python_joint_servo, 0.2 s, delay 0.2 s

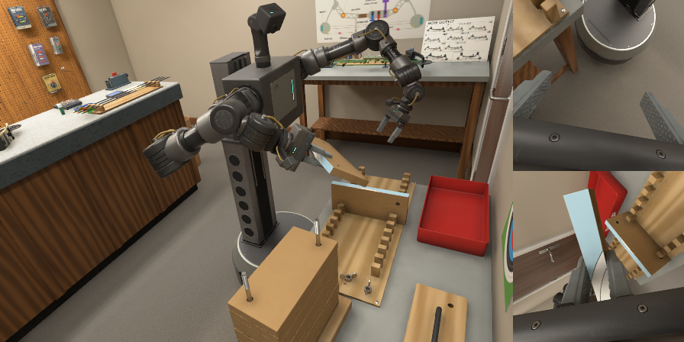R joints 125 91 -97 114 -61 25 -5, 476 -449 354, 59 56 -58, -41 -40 -82, 20. L joints 112 23 -143 88 -38 53 -166, 501 216 125, -44 -30 -85, -57 82 0, 110. Torso joints 643. Base. Camera 761 -1162 785, -51 70 -50, 85 51 -14
right.servo_j([2.188, 1.596, -1.694, 1.984, -1.059, 0.437, -0.095])
right.gripper.move(0.020)
left.servo_j([1.954, 0.396, -2.501, 1.536, -0.667, 0.930, -2.903])
left.gripper.move(0.110)
torso.move(0.643)
base.move(0.000, 0.000, 0.000)

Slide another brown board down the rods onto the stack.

right.servo_j([2.276, 1.822, -1.764, 1.800, -0.948, 0.454, -0.245])
right.gripper.move(0.000)
left.servo_j([1.955, 0.396, -2.501, 1.537, -0.668, 0.929, -2.903])
